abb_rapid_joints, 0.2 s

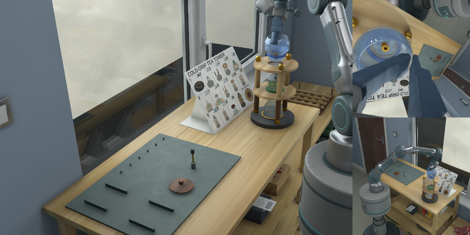R joints 47 39 58 15 103 -54, 473 -381 387, -5 42 -91, -12 90 42, 4. Torso joints 205. Base. Camera -195 1255 946, 52 -72 -46, -82 -57 -4
MoveAbsJ [46.8,38.9,58.3,14.8,103.0,-53.7], vmax, fine, tool0;
g_MoveTo 4.1;
Set_torso [205.0];
Set_base [0.0,0.0,0.0];

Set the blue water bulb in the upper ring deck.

MoveAbsJ [46.7,39.1,60.1,14.6,100.9,-54.2], vmax, fine, tool0;
g_MoveTo 0.0;
Set_base [0.1,0.0,0.0];
